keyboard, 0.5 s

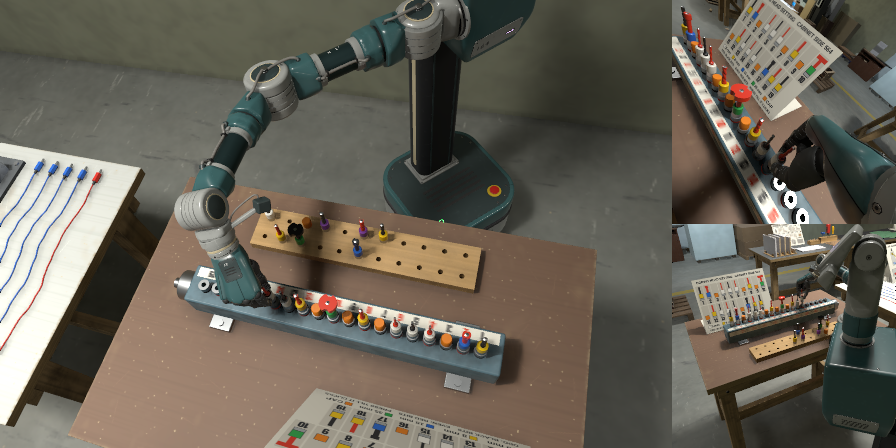R -266 943 366, 16 99 4, 24 0 -97, 6, tips 18 32 124, 16 60 126, 7 45 63, -10 43 56, -22 41 51. Base. Camera 1874, -12 87 47, 99 13 0

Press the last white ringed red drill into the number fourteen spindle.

> f12 x6
